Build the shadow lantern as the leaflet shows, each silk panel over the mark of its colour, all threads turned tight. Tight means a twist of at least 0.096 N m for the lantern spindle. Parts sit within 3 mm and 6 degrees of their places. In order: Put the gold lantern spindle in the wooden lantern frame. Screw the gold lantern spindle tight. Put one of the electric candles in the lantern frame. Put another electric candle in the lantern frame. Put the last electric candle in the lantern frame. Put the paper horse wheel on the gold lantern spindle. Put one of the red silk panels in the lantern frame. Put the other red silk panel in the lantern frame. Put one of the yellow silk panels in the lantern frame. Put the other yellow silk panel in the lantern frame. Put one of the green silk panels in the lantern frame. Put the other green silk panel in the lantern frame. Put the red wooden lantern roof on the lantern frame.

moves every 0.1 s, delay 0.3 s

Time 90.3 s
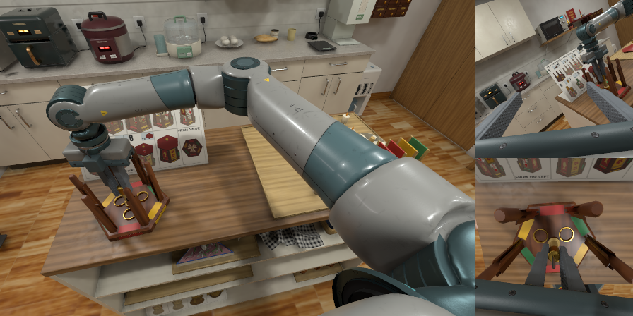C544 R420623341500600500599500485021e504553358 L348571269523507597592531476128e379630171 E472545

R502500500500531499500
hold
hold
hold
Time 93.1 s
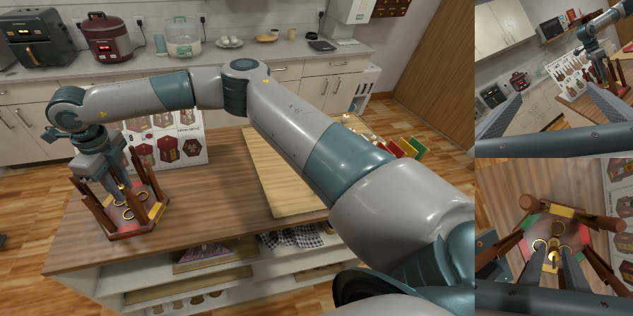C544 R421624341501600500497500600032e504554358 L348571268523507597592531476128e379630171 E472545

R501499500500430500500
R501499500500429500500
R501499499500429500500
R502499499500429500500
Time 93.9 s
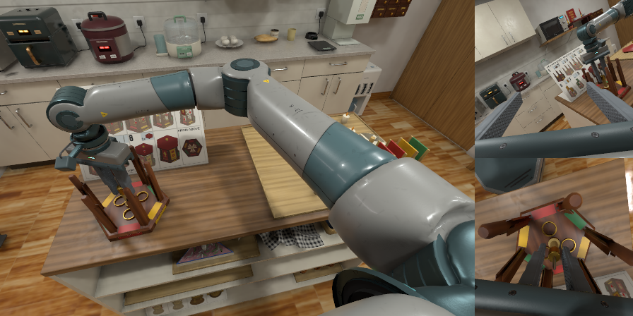C544 R421624341500600500400500501032e504554358 L348571268523507597592531476128e379630171 E472545

R501499500500429500500
R501498499500433500500
R502499499500451500500
R502499499500471500500
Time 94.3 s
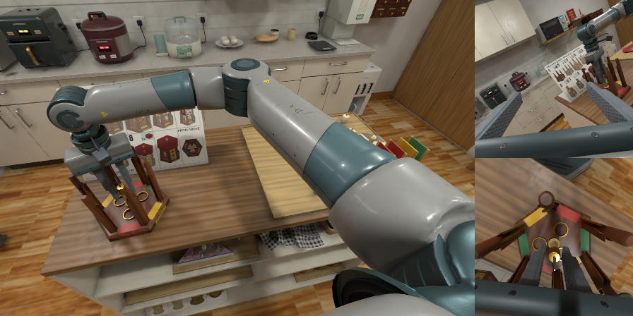C544 R421624341500600500427500432032e504553358 L348571268523507597592531476128e379630171 E472545

hold
hold
hold
R501499500
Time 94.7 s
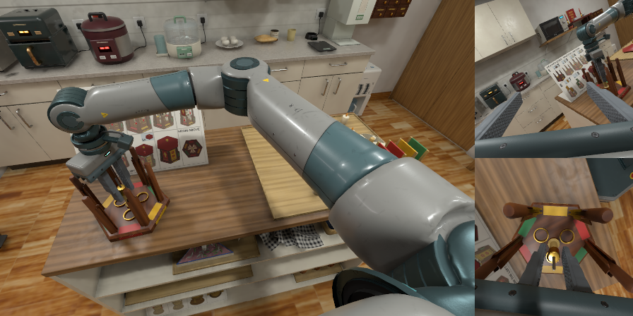C544 R421625341500600500470500405032e504553358 L348572268523507597592531476128e379630171 E472545

hold
R501499500500500500484
hold
hold
hold
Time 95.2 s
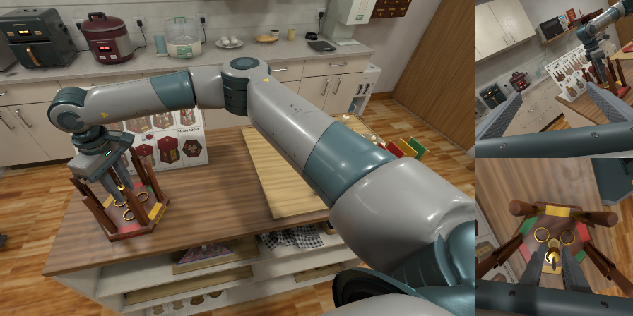C544 R421625341500600500472500404032e504553358 L348572268523507597592531476128e379630171 E472545

R502499500500504500500
R502499500500521500494
R502499500500542500500
R502499500501558500500
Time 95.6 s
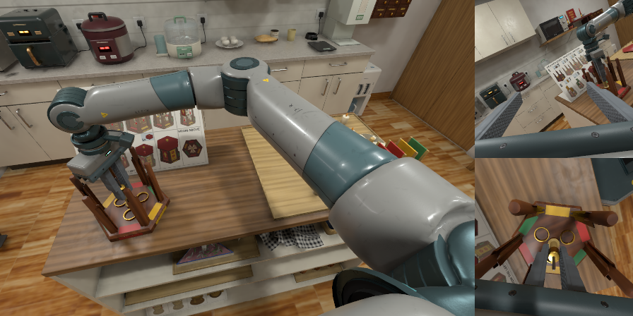C544 R421625341500600500471500404021e504553358 L348572268523507597592531476128e379630171 E472545

R502499500500567500500
R502499500500569500500
R502499500500570500500
R502499500500570500500
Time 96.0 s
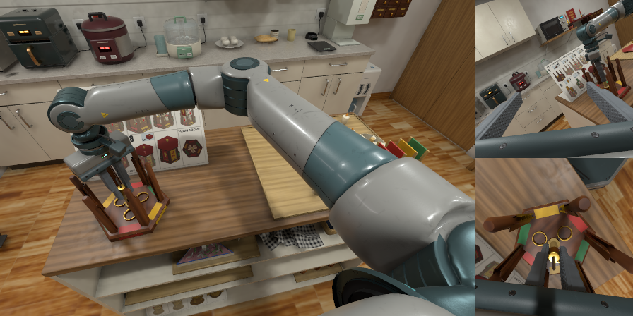C544 R421625341500600500428500431021e504553358 L348572269523507597592531476128e379630171 E472545

R502499500500571499500
R502499500500571499500
R502499500500571499500
R502499500500571499500
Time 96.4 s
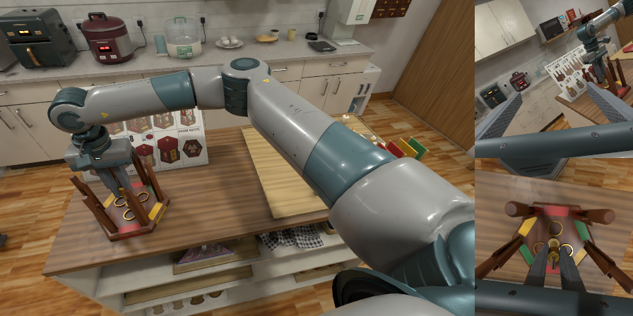C544 R421625341500600500400500499021e504553358 L348572269523507597592531476128e379630171 E472545

R503499500500571499500
R503499500500570499500
R503499500500570500500
R503499500500570499500
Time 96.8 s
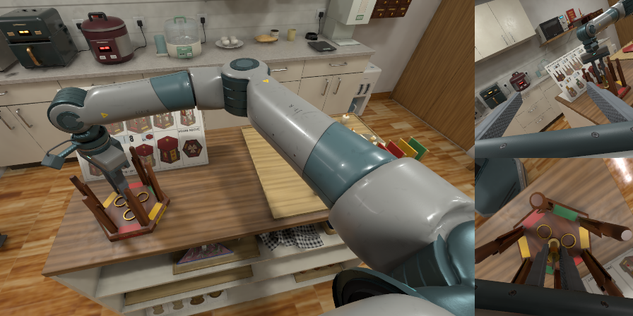C544 R420625341500600500428500569021e504554358 L348572269523507597592531476128e379630171 E472545

R503499500500571499500
R503499499500571499500
R503499499500571500500
R503499499500571500500
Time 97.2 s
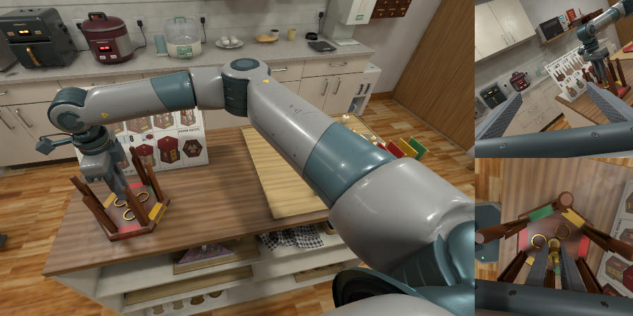C544 R420625341500600500495500600021e504554358 L348572268524507597592531476128e379630171 E472545

R503499499500570500500
R503499499500570500500
R503499499500570500500
R503499499499571500500
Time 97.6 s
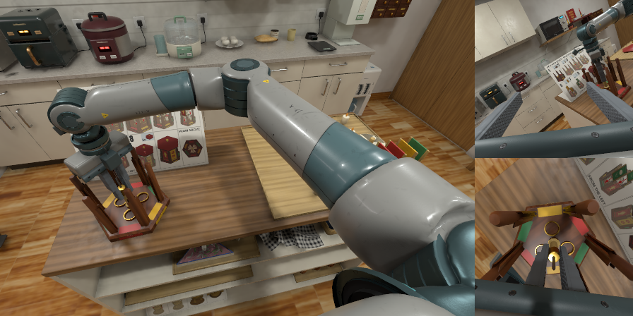C544 R421625341500600500566500576021e504554358 L348572268524507597592531476128e380630171 E472545

R502500499499571500500
R502500499500571500500
R502500499500570500500
R502500499500570500500
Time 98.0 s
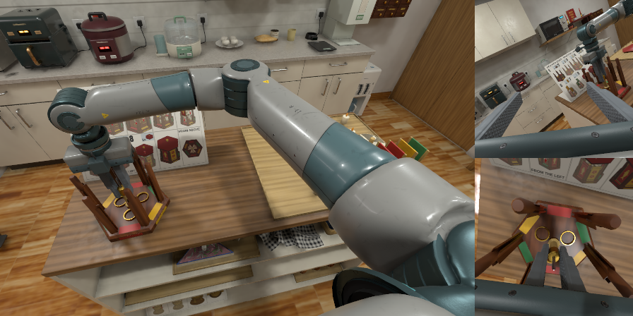C544 R421625341500600500600500509021e504554358 L348572268524507597592531476128e380630171 E472545

R502500499500567500500
R502500499500550500500
hold
hold
